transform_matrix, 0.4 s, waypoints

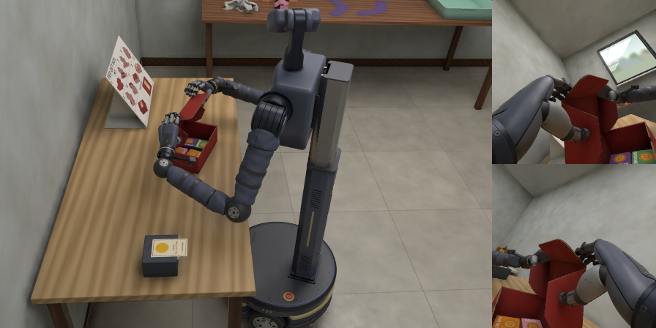R 460 -107 984, 9 93 -35, 17 33 93, 75, tips 15 2 124, 21 91 125, 4 92 126, -12 92 122, -28 94 108. L 454 94 981, 13 -93 -36, -18 33 -93, 75, tips 15 -2 124, 21 -93 125, 4 -92 126, -13 -93 121, -27 -91 109. Base. Camera -214 1536 2069, 20 -75 -62, -96 -29 4
right matrix: -0.981 0.170 0.091 0.460 0.144 0.334 0.931 -0.107 0.128 0.927 -0.353 0.984; gripper: 0.075; thumb: 0.015 0.002 0.124; index: 0.021 0.091 0.125; middle: 0.004 0.092 0.126; ring: -0.012 0.092 0.122; little: -0.028 0.094 0.108
left matrix: -0.974 -0.184 0.131 0.454 -0.187 0.330 -0.925 0.094 0.127 -0.926 -0.356 0.981; gripper: 0.075; thumb: 0.015 -0.002 0.124; index: 0.021 -0.093 0.125; middle: 0.004 -0.092 0.126; ring: -0.013 -0.093 0.121; little: -0.027 -0.091 0.109
base: 0.000 0.000 0.000

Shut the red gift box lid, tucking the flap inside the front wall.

right matrix: -0.990 -0.092 0.111 0.432 0.065 0.401 0.914 -0.111 -0.129 0.912 -0.391 0.960; ring: -0.013 0.092 0.122
left matrix: -0.985 0.065 0.157 0.427 -0.118 0.403 -0.908 0.096 -0.123 -0.913 -0.389 0.958; index: 0.021 -0.092 0.126; middle: 0.004 -0.091 0.125; little: -0.028 -0.093 0.108
